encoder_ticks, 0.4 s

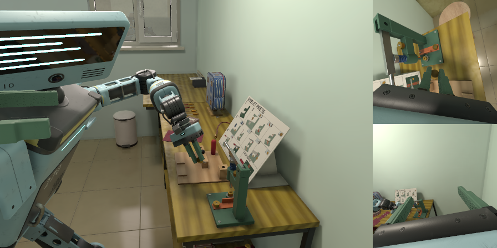R joints 29 77 77 130 -77 74 21, 333 -392 1317, 93 36 -7, 37 -93 2, 110. L joints 130 46 -99 116 -105 59 -34, 549 127 940, 44 -32 -84, -81 26 -53, 17. Torso joints 367. Base. Camera 512 -693 1431, -1 92 -40, 100 1 1
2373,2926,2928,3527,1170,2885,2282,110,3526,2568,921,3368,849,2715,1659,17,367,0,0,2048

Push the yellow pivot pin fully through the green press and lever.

2372,2924,2927,3528,1170,2885,2282,110,3560,2412,891,3326,710,2715,1516,0,368,0,0,2048
